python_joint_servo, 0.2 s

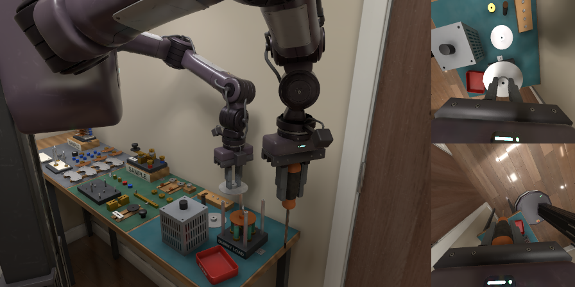R joints 115 53 -127 115 -69 7 -122, 431 -250 334, 0 0 -100, -100 -1 0, 29. L joints 74 23 -101 89 -72 -14 76, 442 70 191, 0 0 -100, 98 19 0, 21. Torso joints 944. Base. Camera 116 -721 647, 30 88 -36, 94 -33 -1
right.servo_j([2.015, 0.923, -2.216, 2.003, -1.203, 0.122, -2.138])
right.gripper.move(0.029)
left.servo_j([1.297, 0.404, -1.771, 1.558, -1.258, -0.252, 1.328])
left.gripper.move(0.021)
torso.move(0.944)
base.move(0.000, 0.000, 0.000)

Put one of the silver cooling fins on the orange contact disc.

right.servo_j([2.015, 0.924, -2.216, 2.005, -1.203, 0.121, -2.136])
right.gripper.move(0.000)
left.servo_j([1.281, 0.281, -1.775, 1.429, -1.248, -0.241, 1.325])
left.gripper.move(0.000)
